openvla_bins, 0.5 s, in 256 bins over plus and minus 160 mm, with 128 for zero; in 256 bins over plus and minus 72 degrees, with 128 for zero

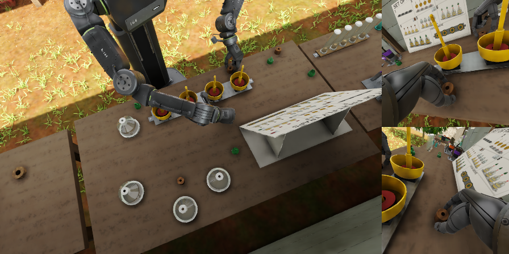R 151 -53 894, 7 8 99, 100 -5 -7, 21, tips 13 15 105, 13 61 105, 5 37 62, -8 34 56, -18 33 50. L 191 -281 983, -13 57 81, -75 -59 30, 21, tips 13 -16 104, 13 -62 105, 5 -37 62, -8 -34 55, -18 -33 50. Base. Camera 841, -8 -38 -92

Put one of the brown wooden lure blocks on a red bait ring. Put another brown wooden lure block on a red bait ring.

128 128 128 128 128 128 30 128 133 128 128 123 128 128 128 128 128 128 128 128 128 128 128 128 128 128 128 128 34 128 124 128 128 133 128 128 128 128 128 128 128 128 128 128 128 128 128
